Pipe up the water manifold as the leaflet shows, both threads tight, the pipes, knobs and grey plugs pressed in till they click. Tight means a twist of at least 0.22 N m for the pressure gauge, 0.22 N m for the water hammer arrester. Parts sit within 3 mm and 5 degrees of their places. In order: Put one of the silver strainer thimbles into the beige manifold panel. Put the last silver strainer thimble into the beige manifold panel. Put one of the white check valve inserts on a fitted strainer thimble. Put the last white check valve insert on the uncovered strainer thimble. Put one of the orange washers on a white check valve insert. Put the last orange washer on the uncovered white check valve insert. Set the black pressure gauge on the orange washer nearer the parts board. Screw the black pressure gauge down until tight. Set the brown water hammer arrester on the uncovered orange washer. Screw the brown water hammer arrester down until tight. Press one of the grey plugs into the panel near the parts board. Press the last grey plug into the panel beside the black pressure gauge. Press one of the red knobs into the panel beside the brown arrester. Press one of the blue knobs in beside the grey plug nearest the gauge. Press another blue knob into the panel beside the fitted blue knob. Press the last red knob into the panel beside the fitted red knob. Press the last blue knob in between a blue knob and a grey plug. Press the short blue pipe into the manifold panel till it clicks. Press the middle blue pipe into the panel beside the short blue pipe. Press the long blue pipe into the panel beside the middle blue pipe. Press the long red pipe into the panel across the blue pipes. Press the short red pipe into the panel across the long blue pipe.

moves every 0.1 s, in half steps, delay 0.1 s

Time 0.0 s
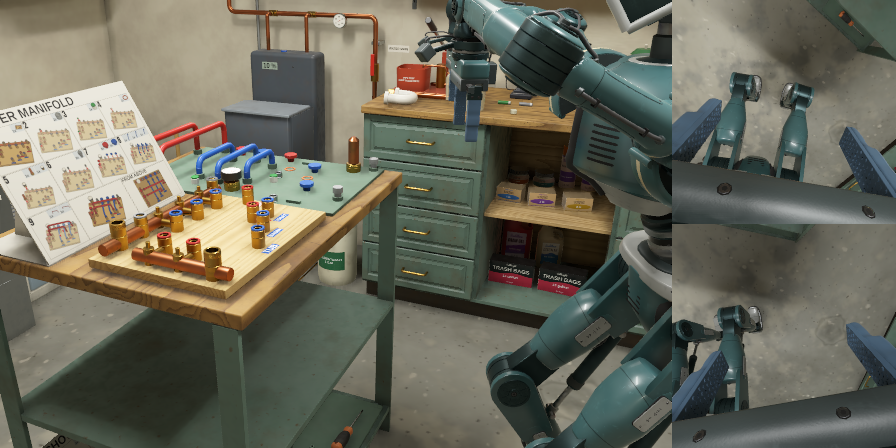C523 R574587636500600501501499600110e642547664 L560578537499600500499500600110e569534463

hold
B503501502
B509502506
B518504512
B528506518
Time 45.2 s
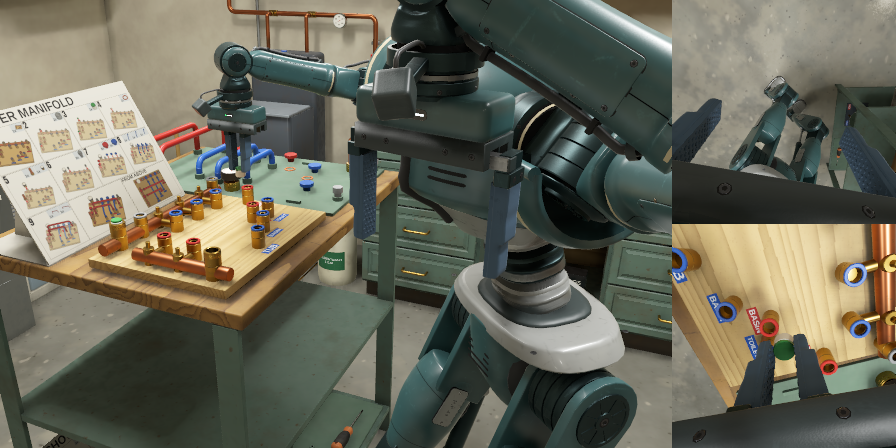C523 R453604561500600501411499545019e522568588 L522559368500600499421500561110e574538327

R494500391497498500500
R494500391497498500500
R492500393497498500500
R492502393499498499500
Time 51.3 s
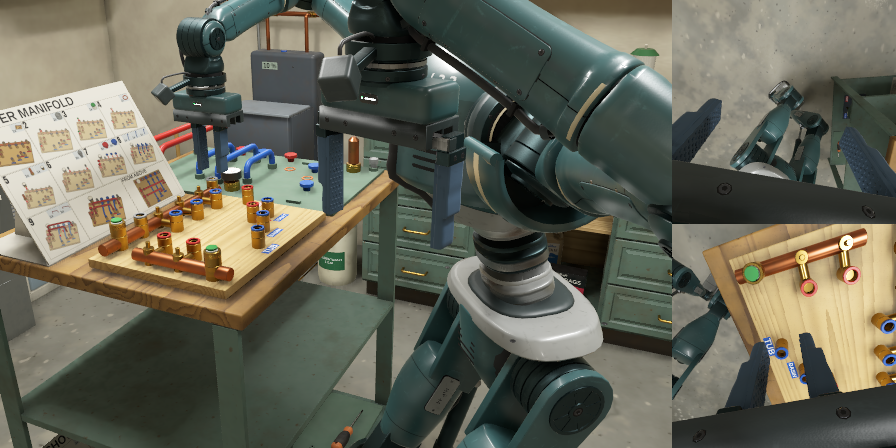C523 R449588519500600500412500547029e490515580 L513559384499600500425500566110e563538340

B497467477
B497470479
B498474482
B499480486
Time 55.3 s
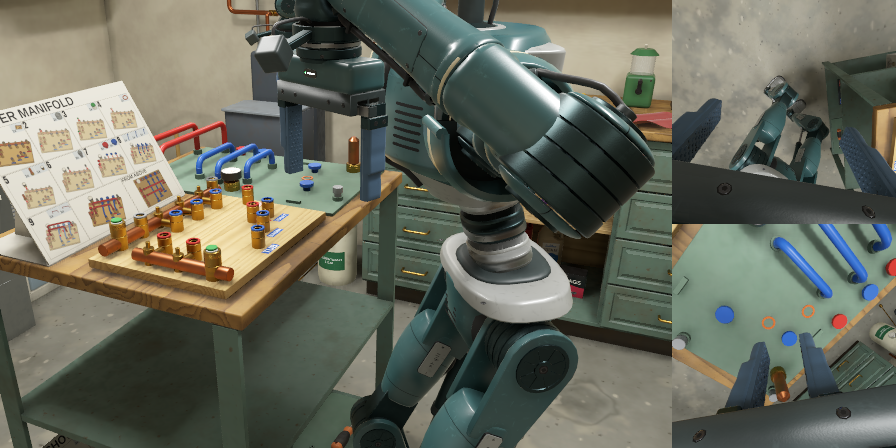C523 R473583638492598516447482583029e551526624 L502559411499600500432500573110e547538362

R526542521493500496500e513544509
R523544516494498495500e515544508
R519542512493496496500e507540507
R516540509493496496500e506536505
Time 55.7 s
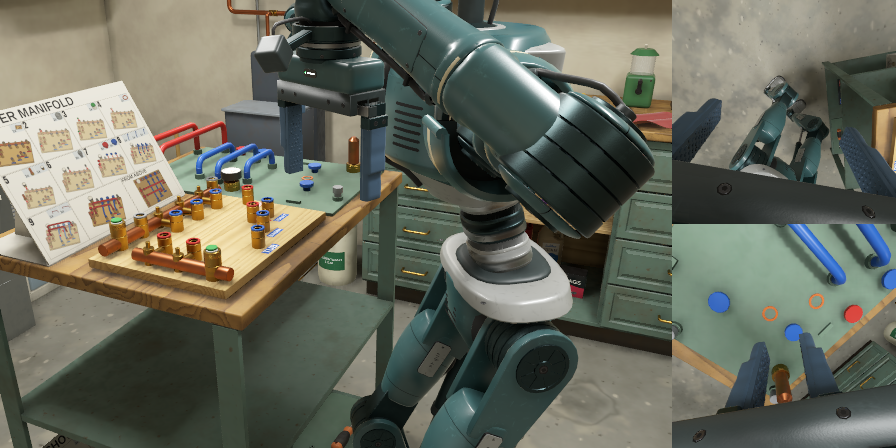C523 R479592642495599510446489583029e555536626 L502559411499600500432500573110e547538362

R513538504493496496500e504532504
R510536501493496496500e499532504
R508532500493496496500e500526503
R506528497496496496500e497524503
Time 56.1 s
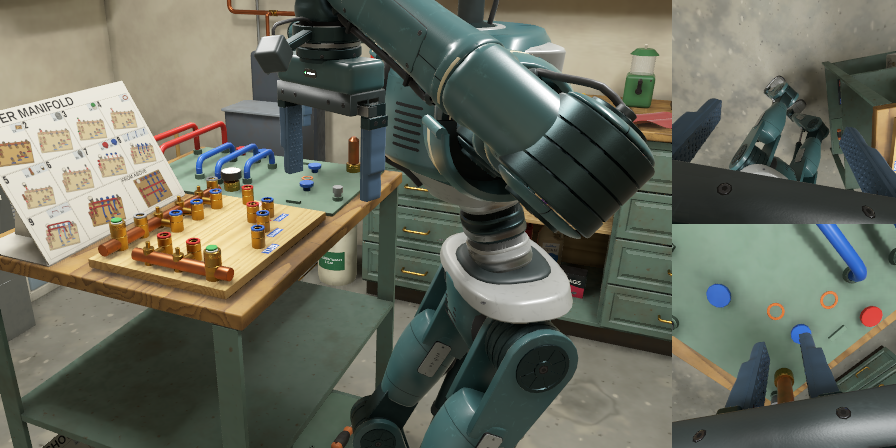C523 R482601643498600504443495582029e556543627 L502559411499600500432500573110e547538362

R504524498497496497500e501522501
R501520499496496499500e499518501
R503516497e499516501
R500510497499498499500e496510502
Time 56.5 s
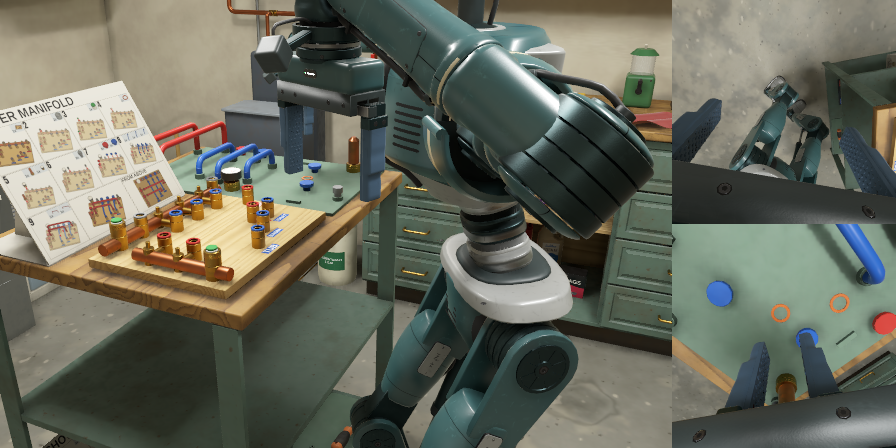C523 R483606643499600501441499581029e556548627 L502559411499600500432500573110e547538362

R501508499499498499500e500506500
hold
hold
hold
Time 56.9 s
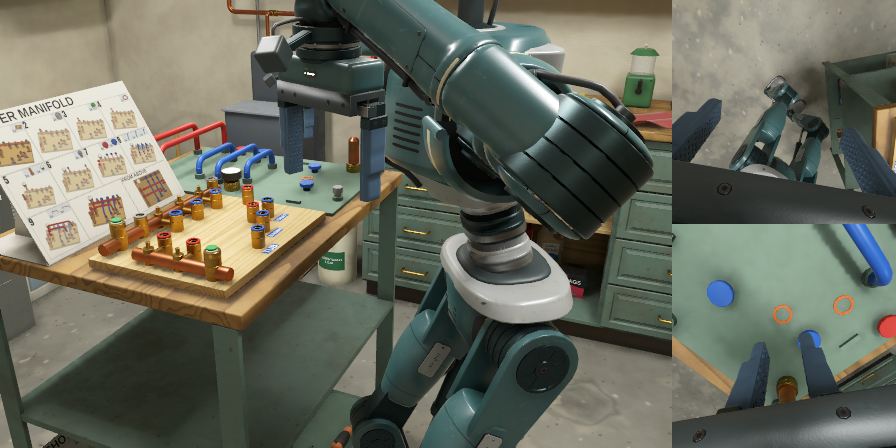C523 R483607642500600500440500580029e556550627 L502559411499600499432500573110e547538362

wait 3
R499502499
hold
hold
R501490499
R501488499
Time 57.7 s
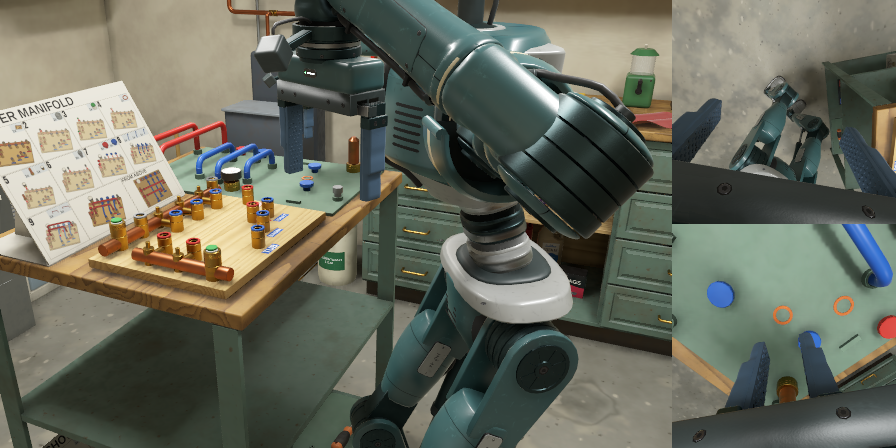C523 R483608642500600500440500580029e556550627 L502559411499600499432500573110e547538362

R501524499
R500570500
R500590500500498500500
R500588500500498500516
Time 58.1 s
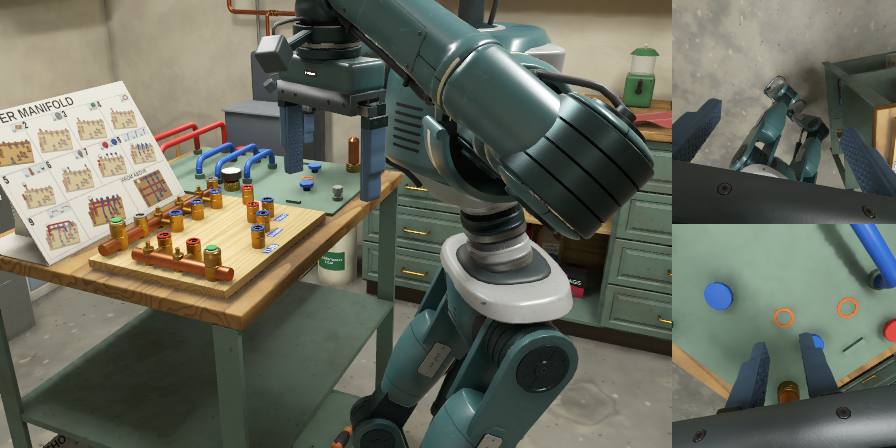C523 R483613642500600500440500580029e555549627 L502559411499600500432500573110e547538362

R500564500
R500540500e493508502
R500518500
R500504500
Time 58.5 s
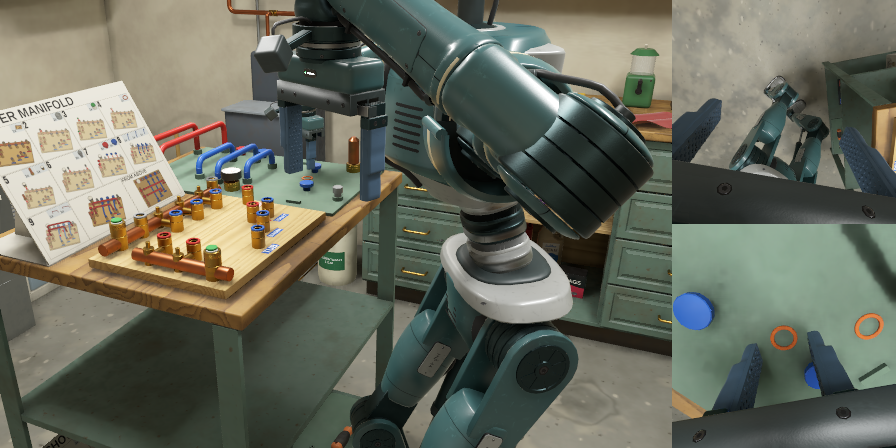C523 R483628642500600500439500579045e552550628 L502559411499600500432500573110e547538362

hold
hold
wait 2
R501506501
R504512501
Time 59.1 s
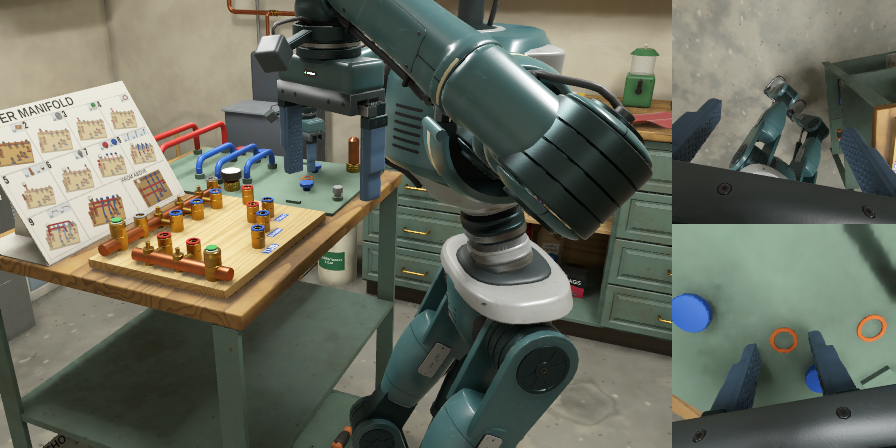C523 R483629642500600500439500579045e552550628 L502559411499600499432500573110e547539362

R506522503
R507530504
R504526501
R501516499
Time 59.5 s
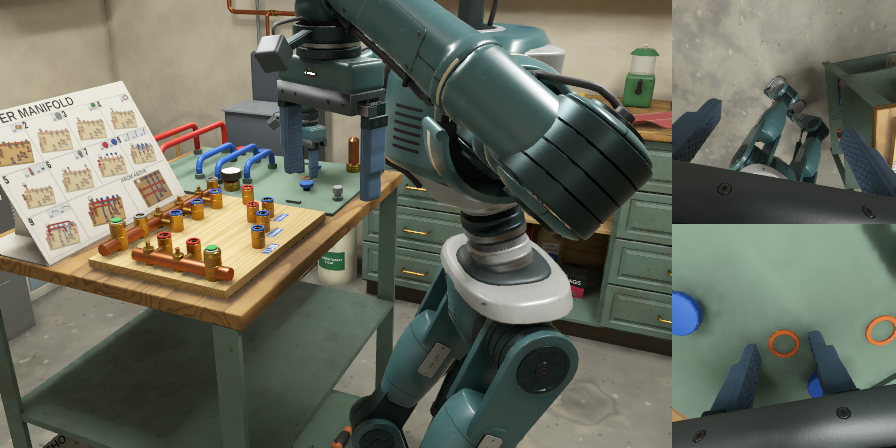C523 R484634643500600500439500579045e552550628 L502559411499600499432500573110e547539362

R500508500
hold
hold
R500500500500500500480
hold
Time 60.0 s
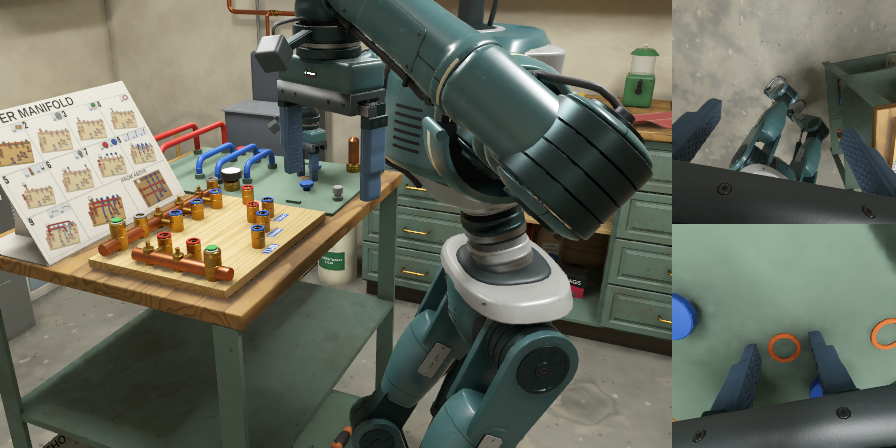C523 R484635642500600500439500579045e551550628 L502559411499600499432500573110e547539362

hold
hold
hold
hold
R500488500
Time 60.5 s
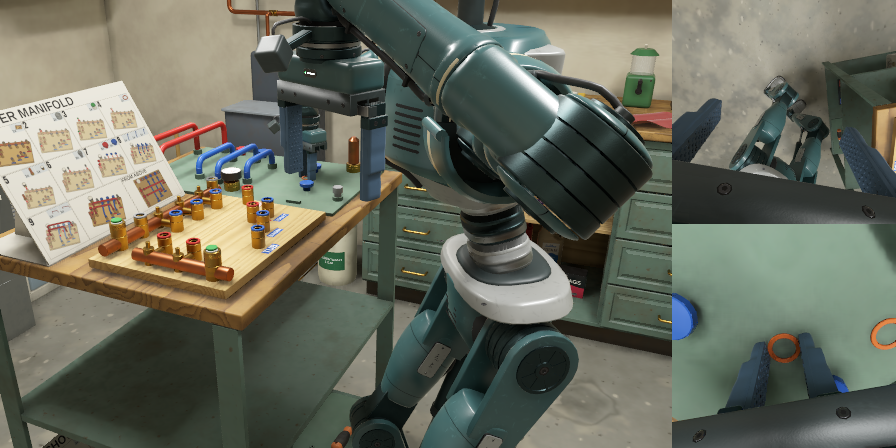C523 R484635642500600500439500579028e551550628 L502559411499600499432500573110e547539362

R500472497
R497448489
R492428476
R487418461500502500500e513502498
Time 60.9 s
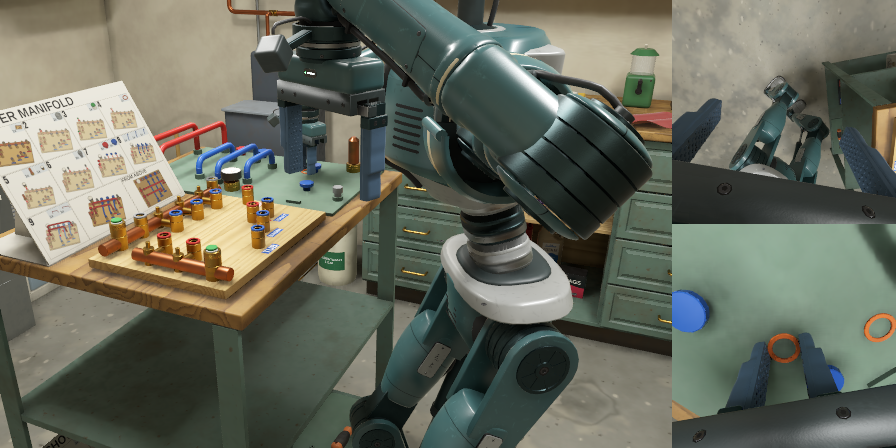C523 R484629641500600500439500579028e553550628 L502559411499600499432500573110e547539362

R483418447
R477428430499502499500
R472444418499504499500
R469462407
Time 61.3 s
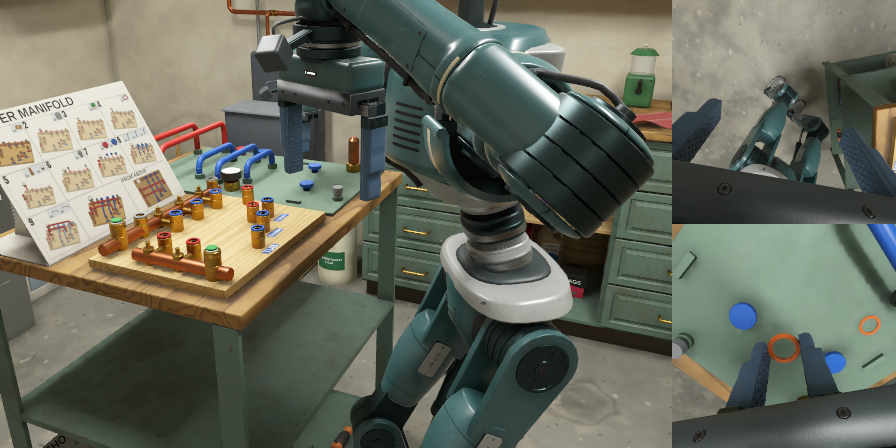C523 R480612630500600500440500580028e554550628 L502559411499600499432500573110e547538362

R467478402499502499500
R466490398499502499500
R466498398500502500500
R466500398500504500500
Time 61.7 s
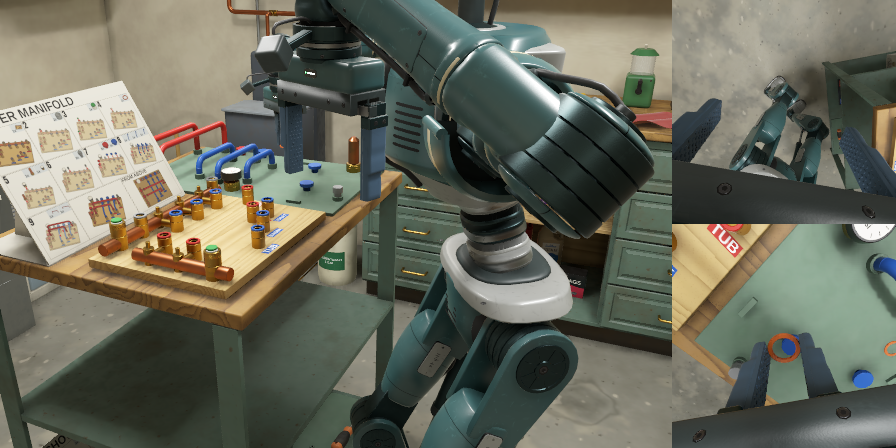C523 R473606609500600500442500582028e544550629 L502559411499600499432500573110e547538362

R467500400
R467502400497502500500
R468502398499502501500
R471500398499502501500
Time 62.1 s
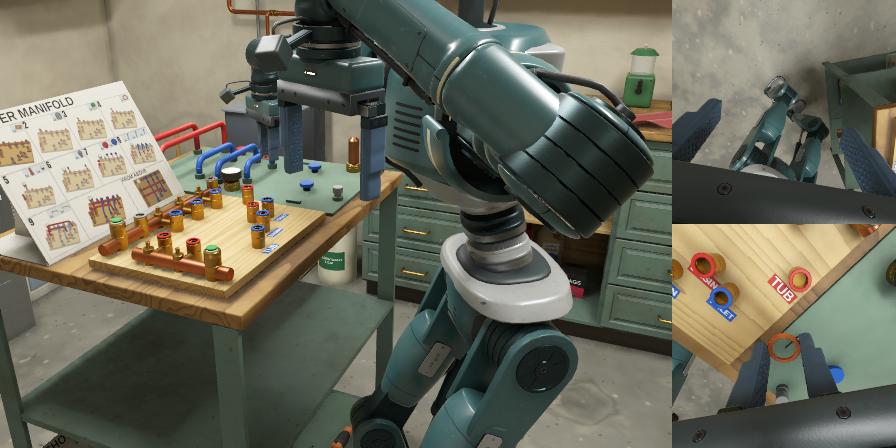C523 R465606587500600500444500583028e527551628 L502559411499600499432500573110e547538362

R474500398500504500500e408502470 Le500500500
R477500395499504499500
R480498395
R484500396497502500500
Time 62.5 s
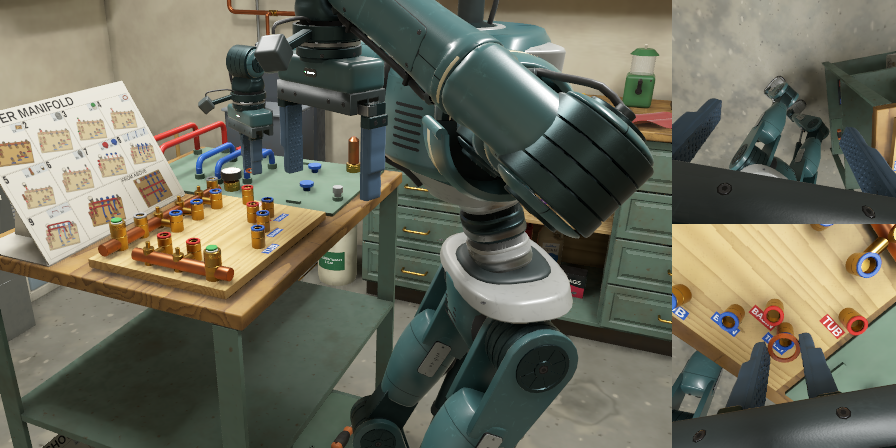C523 R459606564500600501446500584028e506553622 L502559411499600499432500573110e547538362

R487500396499504501500
R488500394e418500436
R487500393500502500500e420496427
R487502393
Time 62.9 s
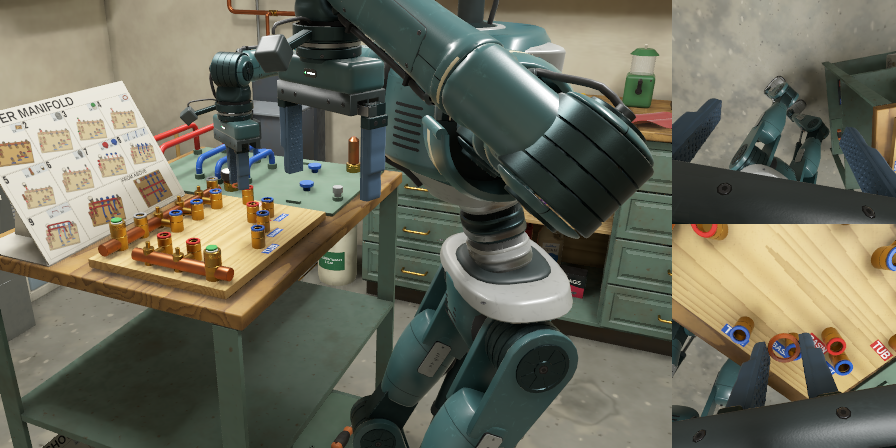C523 R455606541500600500448500585028e487554609 L502559411499600499432500573110e547538362

R487504396499502499500
R488508394497504500500
R488512397
R489520406
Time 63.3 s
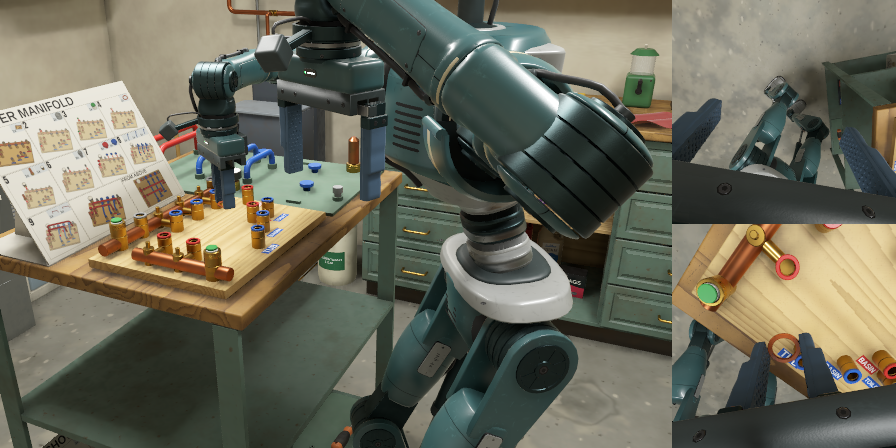C523 R452607518501600500450500586028e472555590 L502559411499600499432500573110e547538362

R491524418
R493522442
R496514466
R498506487500502500500
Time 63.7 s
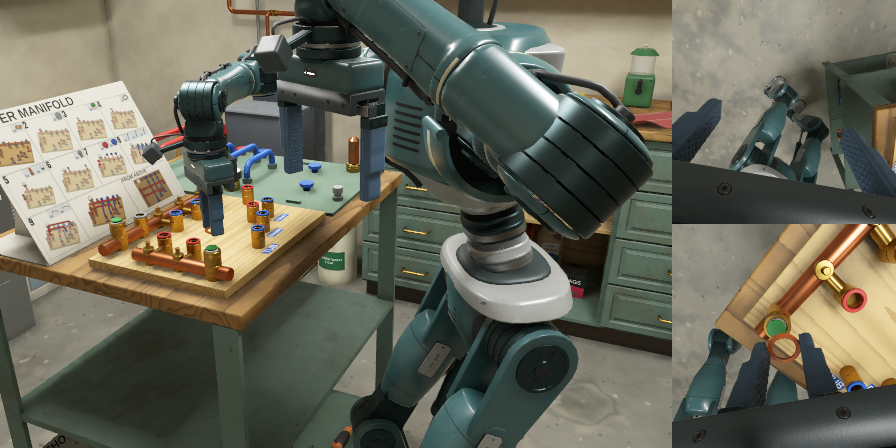C523 R450611501500600500450500586028e465557574 L502559411499600499432500573110e547538362

R500502497
R500500500
hold
R500500500e500492503
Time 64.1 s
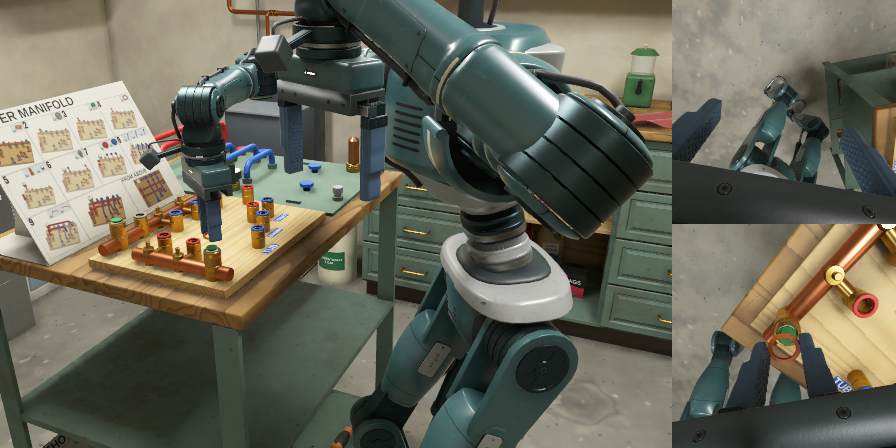C523 R450612499500600500451500587028e465558572 L502559411499600499432500573110e547538362

R499504501
R499508501
R497512503497500500500
R497512503
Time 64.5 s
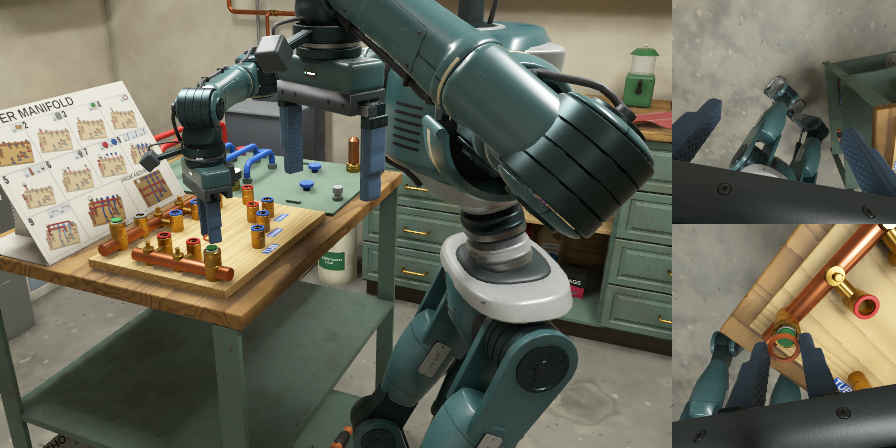C523 R449613499500600500451500587028e465557572 L502559411499600499432500573110e547538362

R499510501
R500510500
R500512500
R500512500
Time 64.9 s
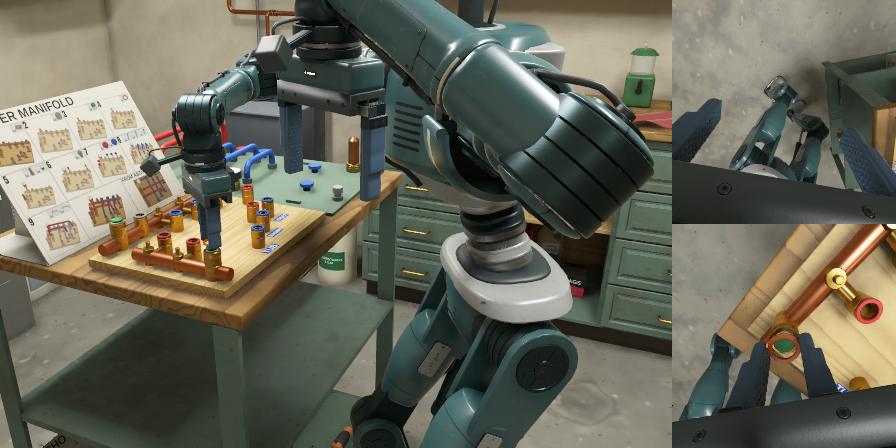C523 R449616499500600499450501587028e465559573 L502559411499600500432500573110e547538362

R500510500
R500510500
R500510500
R500508500
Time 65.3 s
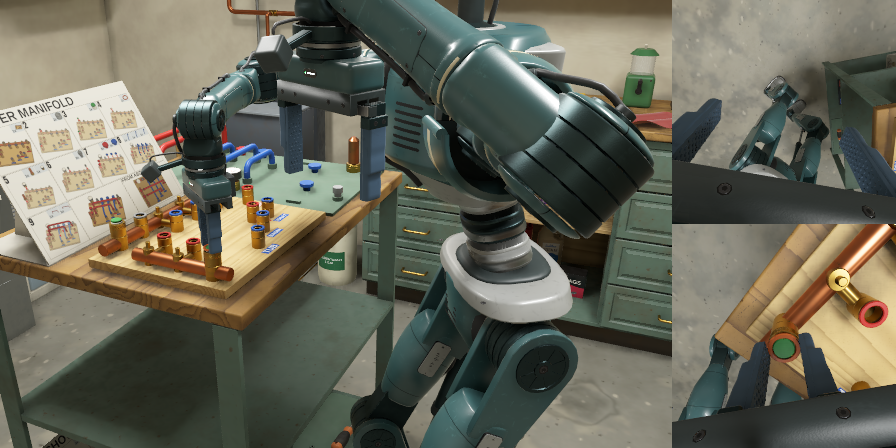C523 R449618499500600499451501587028e465560573 L502559411499600499432500573110e547538362

hold
hold
R500502500499500499510
hold
R500500500
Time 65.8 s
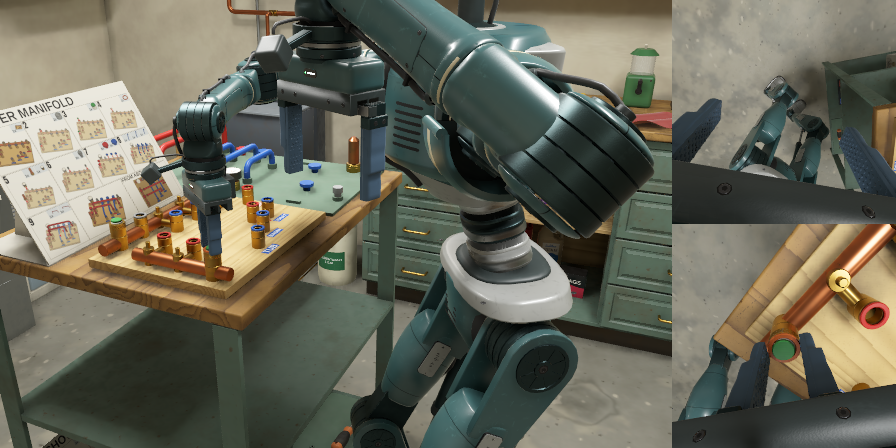C523 R449619499500600499450501587034e465561573 L502559411499600499432500573110e547538362

hold
R500496500
R500486503
R502476513
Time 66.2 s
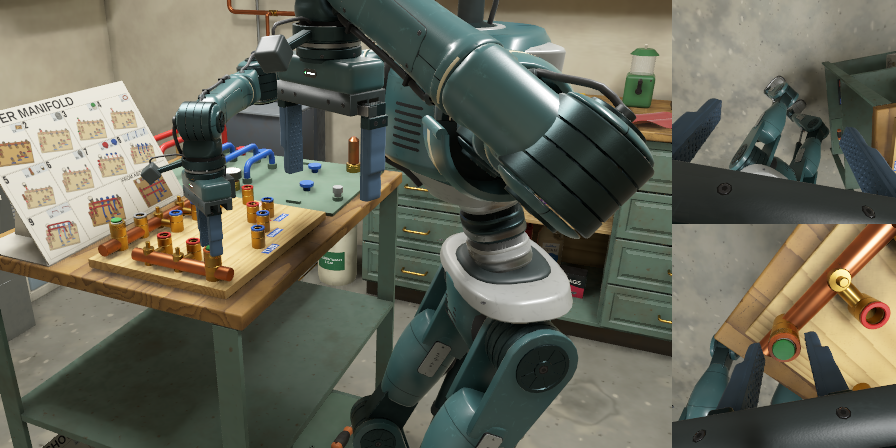C523 R449618500500600498451502587038e465561573 L502559411499600499432500573110e547538362

R505476545
R508482578
R510490599500504500500
R513496604501508501507e548488593
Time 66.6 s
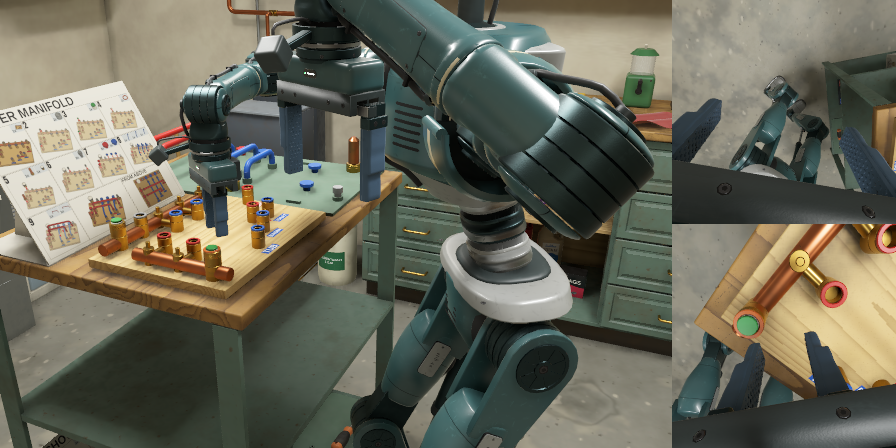C523 R451614511500600498451502587038e468559582 L502559411499600500432500573110e547538362

R516498610503510500500e558488594
R515500608501510499500e565492586
R514502610501510499500
R513500607500510500500
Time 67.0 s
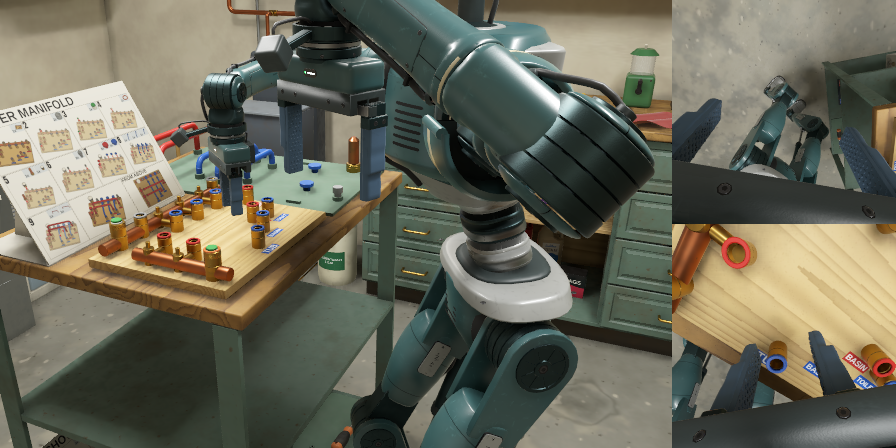C523 R454613535500600498458501591045e481557602 L502559411499600500432500573110e547538362

R513500607500512500500
R515500611501512499500
R514500610503510500500
R514500610503510500500
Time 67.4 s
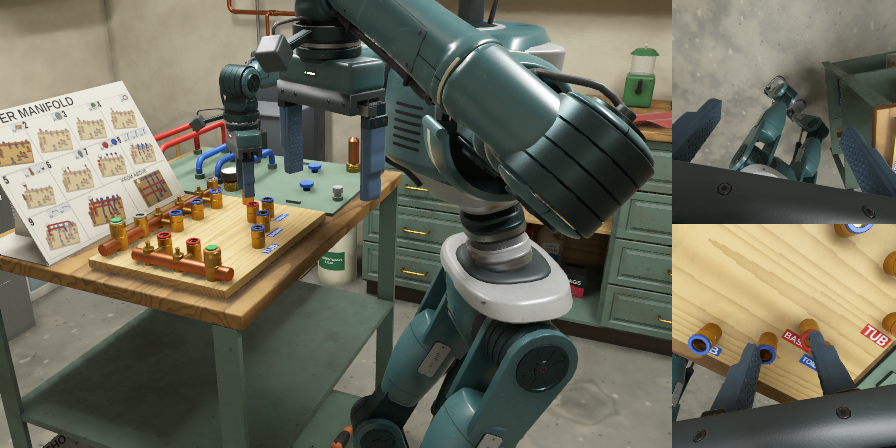C523 R457613559500600498465502594045e500555618 L502559411499600500432500573110e547538362

R515500608501512499500
R513500607500512500500
R511500610501510501500
R514500610503510500500
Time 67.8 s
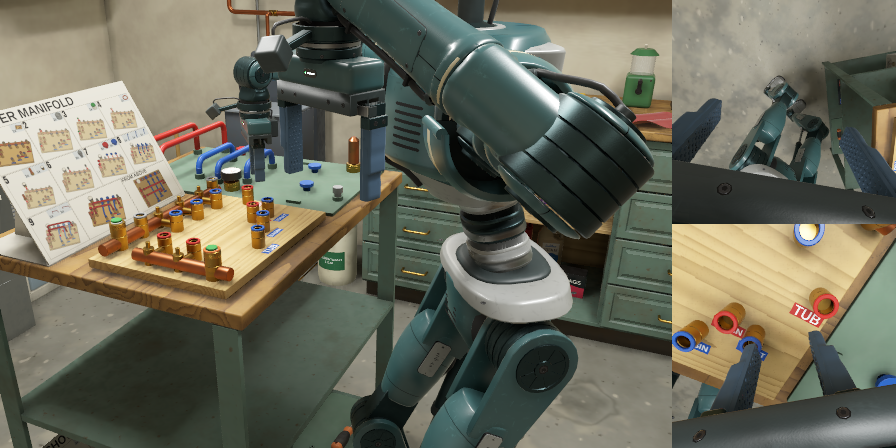C523 R461613583500600499473501596045e519553626 L502559411499600500432500573110e547538362

R514500610501512499500
R514500610500512500500
R514500610501510501500e551496506
R513500607503510500500e540502504
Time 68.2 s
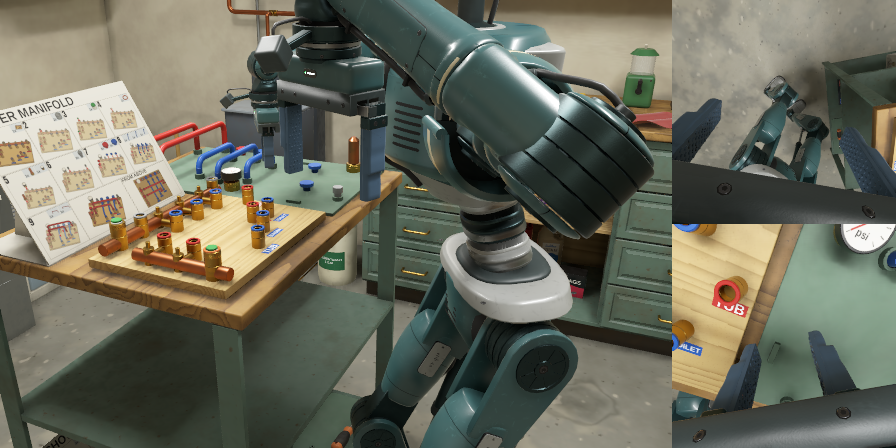C523 R464613607500600499481501598045e534550629 L502559411499600500432500573110e547538362

R513500607501512499500
R515502608500512500500
R514506610501512501500
R512514606503510500500
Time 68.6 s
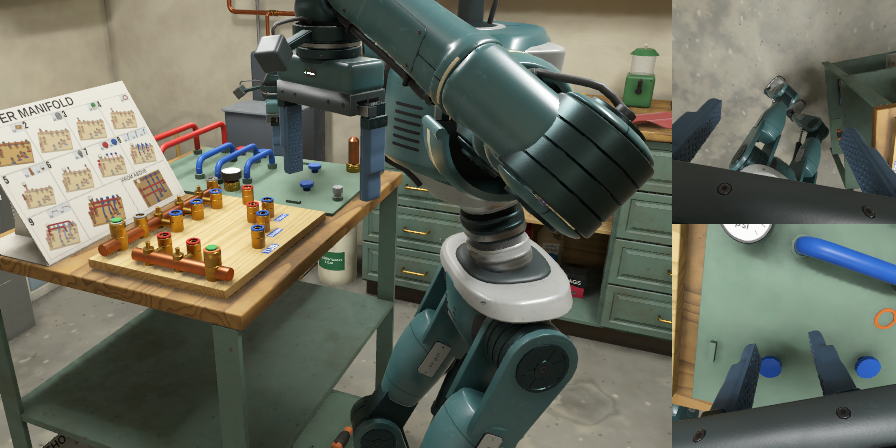C523 R468614631500600499490501599045e541550629 L502559411499600500432500573110e547538362

R512528603501510499500
R512542597500510500500
R510554585501508501500
R507556566
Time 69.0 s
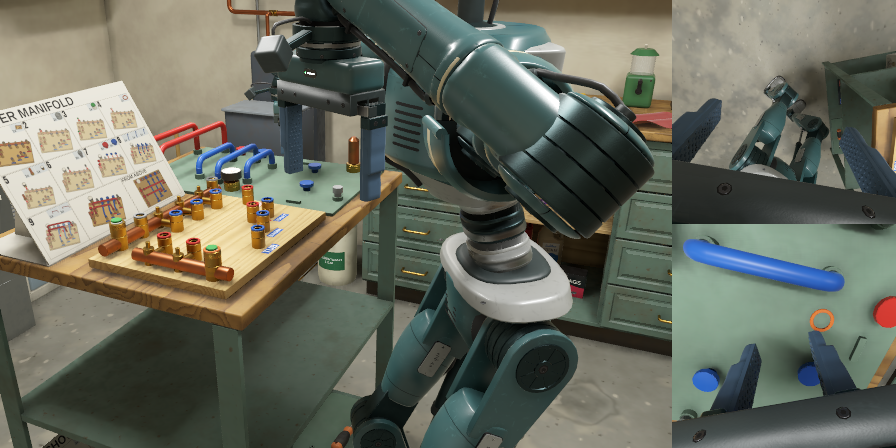C523 R471621653500600499497501600045e540550629 L502559411499600500432500573110e547538362

R503544544
R501526525
R502512510
hold
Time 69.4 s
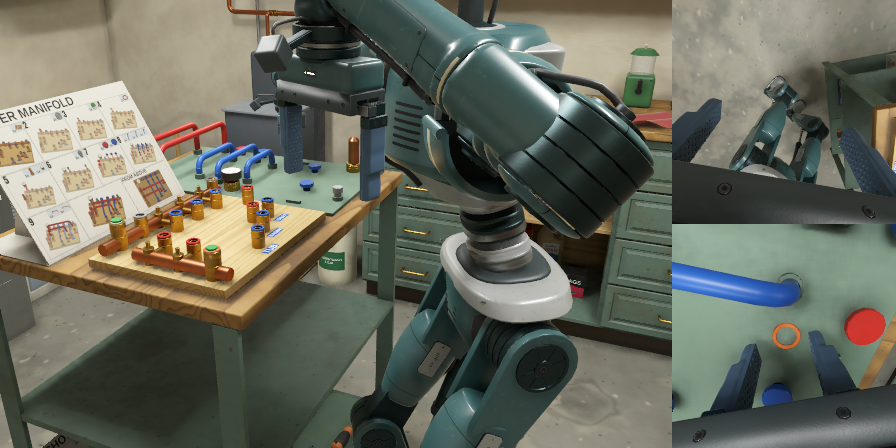C523 R472629661500600500498500600045e535551629 L502559411499600500432500573110e547538362

R500500500
hold
hold
R500506500
R500514500500502500500
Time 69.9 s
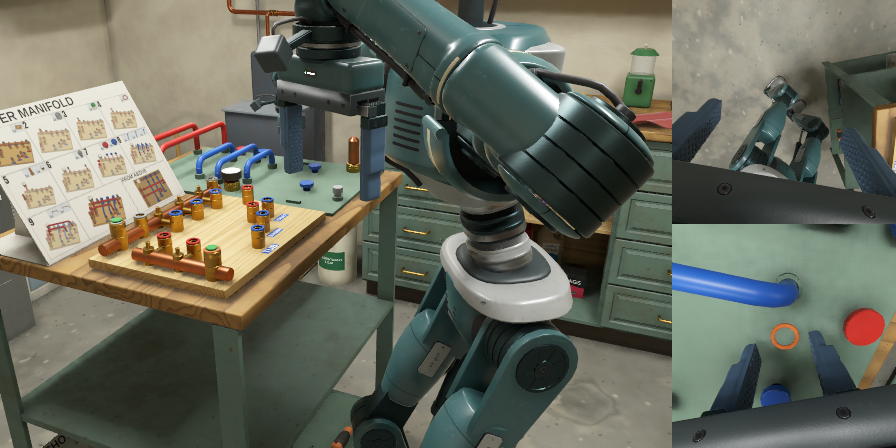C523 R472629662500600500498500600045e535551629 L502559411499600499432500573110e547538362

R501522501
R500526503
R500522500
R499516499
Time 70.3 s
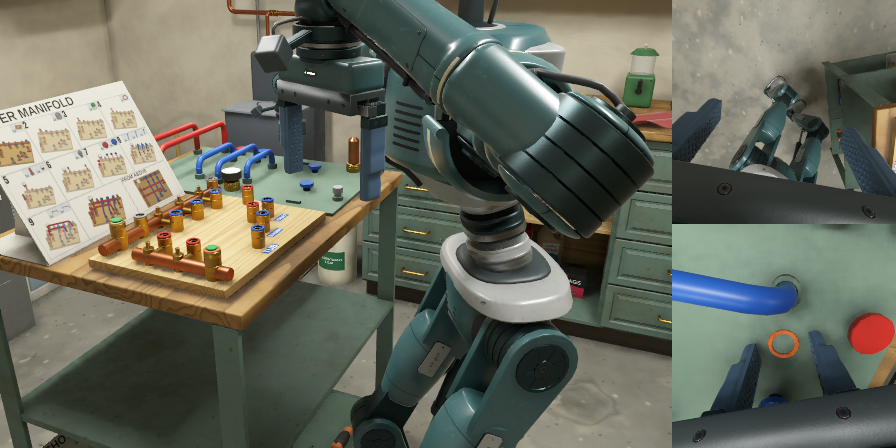C523 R472634662500600500499500600045e533551629 L502559411499600499432500573110e547538362

hold
R500502500
R500502500500500500480
hold
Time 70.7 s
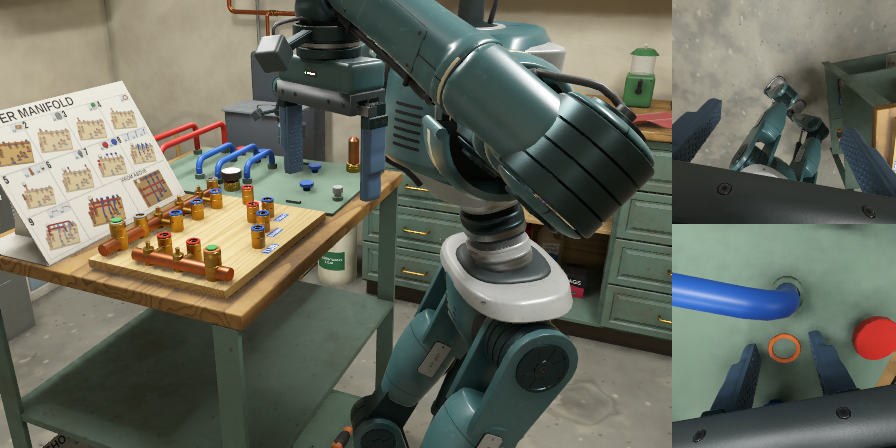C523 R472635662500600500499500600045e533552629 L502559411499600499432500573110e547538362

hold
hold
hold
hold
R500488500
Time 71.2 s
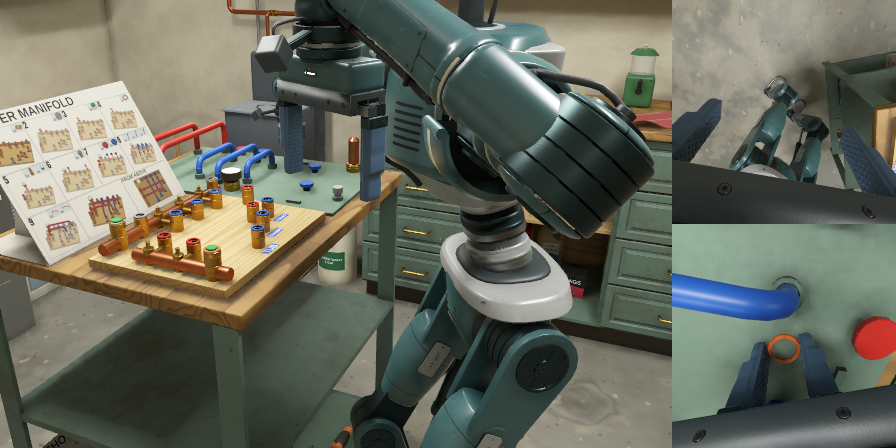C523 R472635662500600500499500600029e533552629 L502559411499600499432500573110e547538362

R499472499
R495446490
R489426476500498500500
R480416463500496500500e520500502
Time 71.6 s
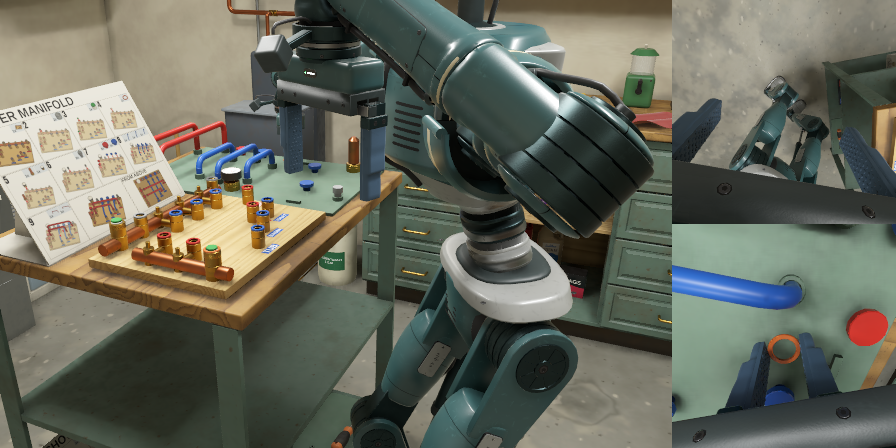C523 R471627660500600500499500600029e535551629 L502559411499600499432500573110e547538362

R471418449500494500500e507504501
R463430434500490497500e493504499
R458444421499488499500
R453464412500490500500
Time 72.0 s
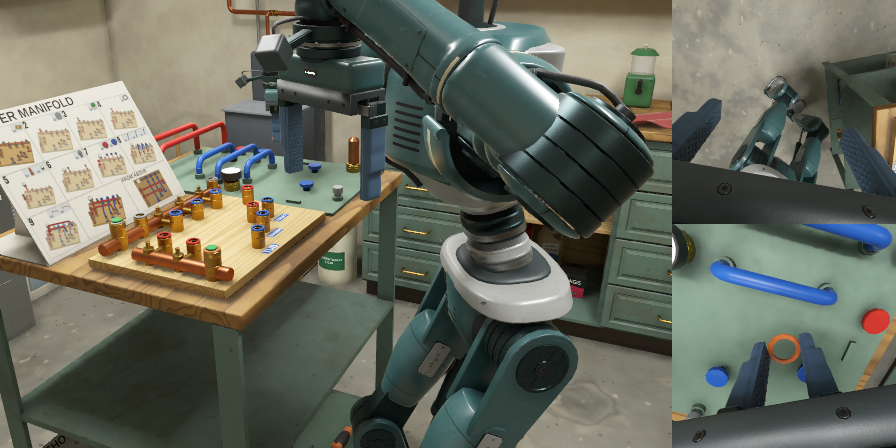C523 R464610648500600500493500600029e537551629 L502559411499600499432500573110e547538362

R450480409500490500500
R450492406499488499500
R450498406499488499500
R447500403500490500500
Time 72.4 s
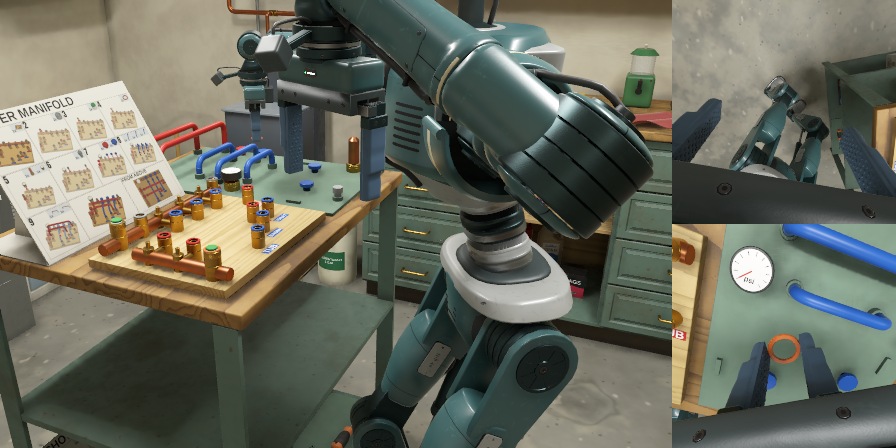C523 R453606628500600500485500599029e529551628 L502559411499600499432500573110e547538362

R449500405499490501500
R449502405499488501500
R449502405500488500500
R449500405500490500500e429500474
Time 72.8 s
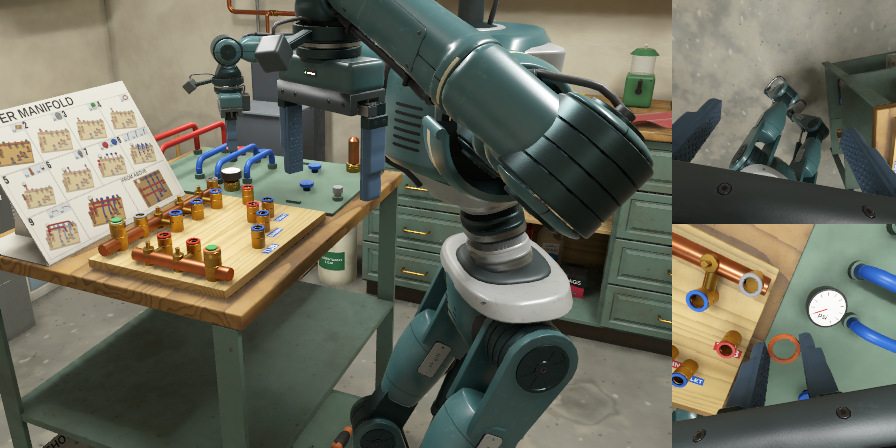C523 R442606607500600500476500597029e516553626 L502559411499600499432500573110e547538362

R450500406500490500500e428496469
R449500405499490501500
R449500408497490500500
R449500405499488499500
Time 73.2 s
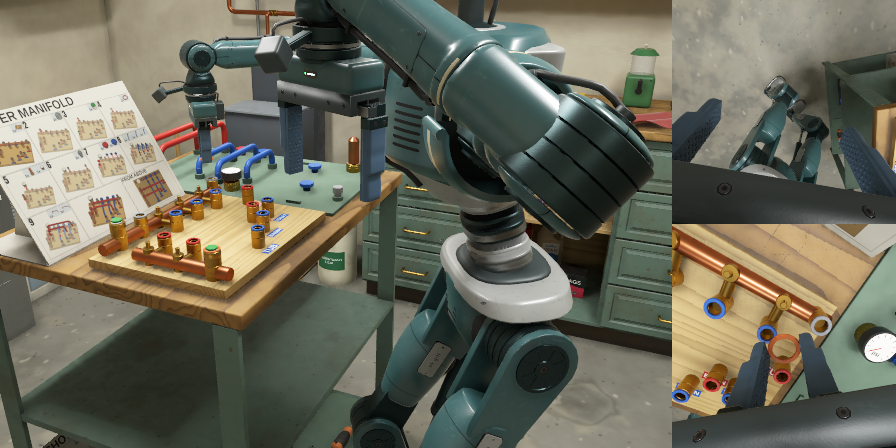C523 R430606586500600500469500595029e500553619 L502559411499600499432500573110e547538362

R450500406500488500500
R449500405500488503500
R450502406499490501500
R449502405500490500500
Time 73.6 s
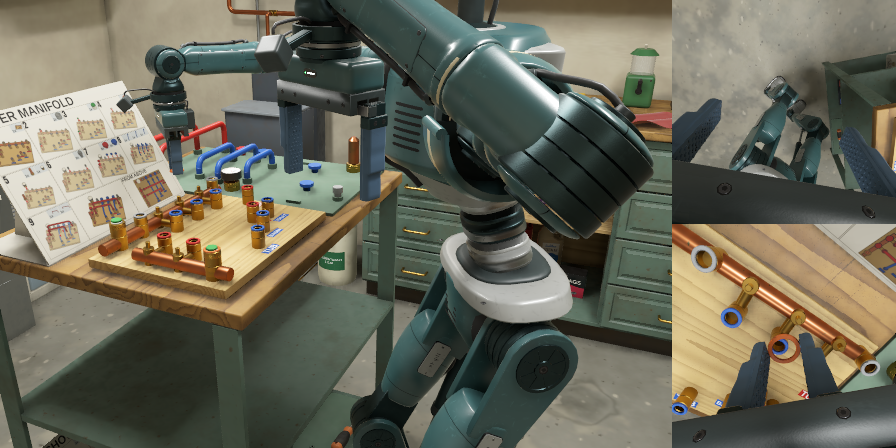C523 R419606566500600500461500592029e484554606 L502559411499600499432500573110e547538362

R450504406500490500500e444498422
R449508405499488501500e445494415
R450514409499490501500
R455520416500494500500
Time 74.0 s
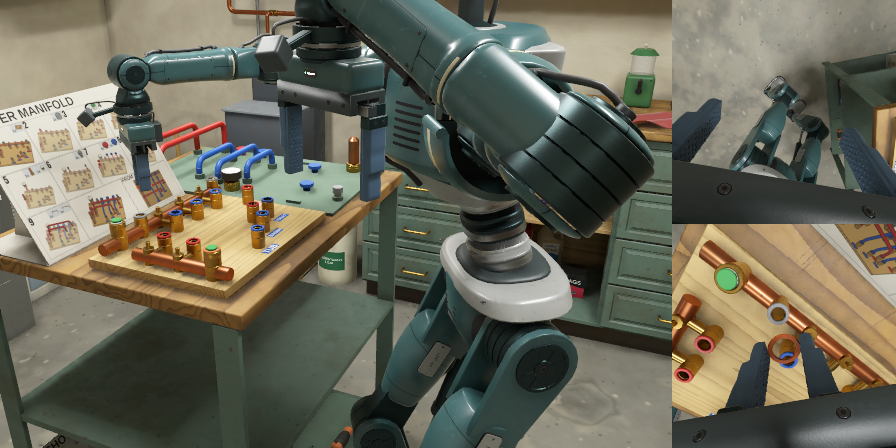C523 R407608545501600500453500588029e471554588 L502559411499600499432500573110e547538362

R460524425501496501500
R471522446
R483514468
R492508488499500501500
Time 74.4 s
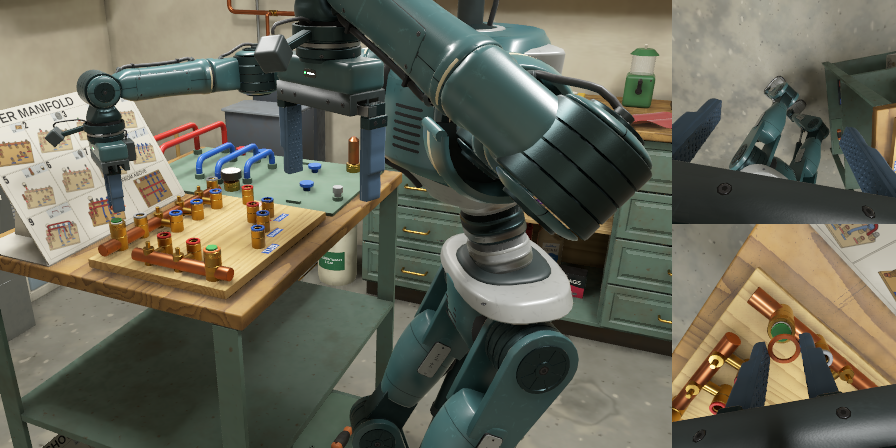C523 R400612531500600501451500587029e464556570 L502559411499600499432500573110e547539362

hold
hold
hold
hold
R501504501501500501500
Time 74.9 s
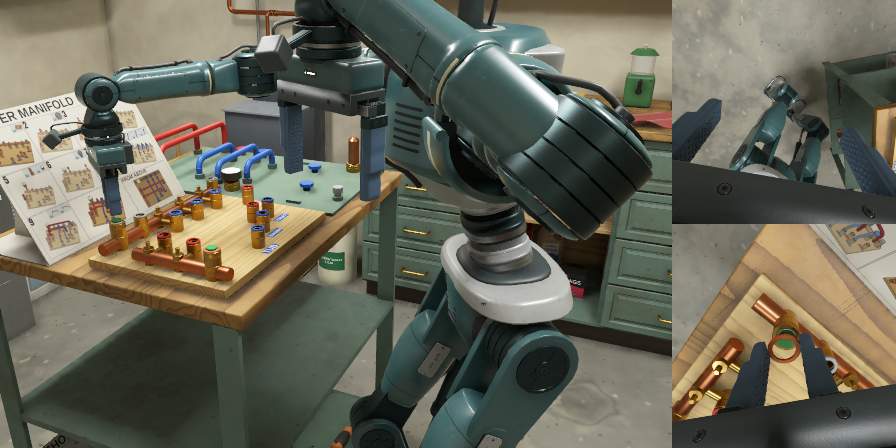C523 R399612530500600500451500587029e464556568 L502559411499600499432500573110e547539362

R501508501503500503500
R500512503506500503500
R500512503506500503500
R500512500
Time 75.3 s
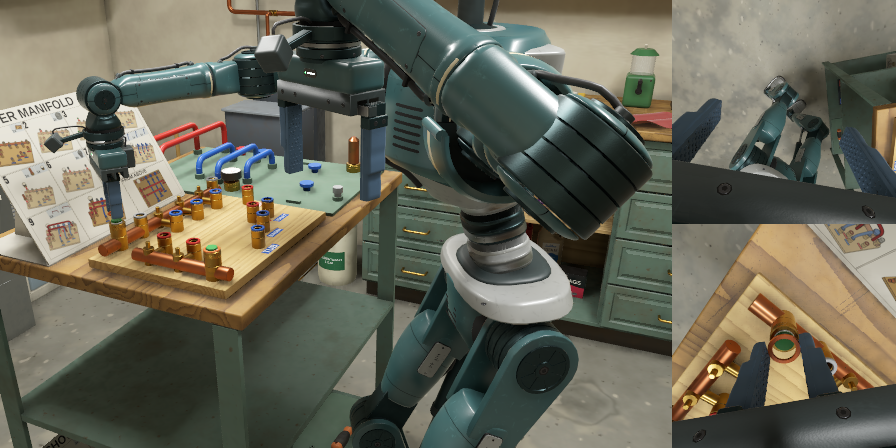C523 R399614531498600503451496587029e464557569 L502559411499600499432500573110e547539362

R500510500501500501500
R500510500
R500512500
R500512500
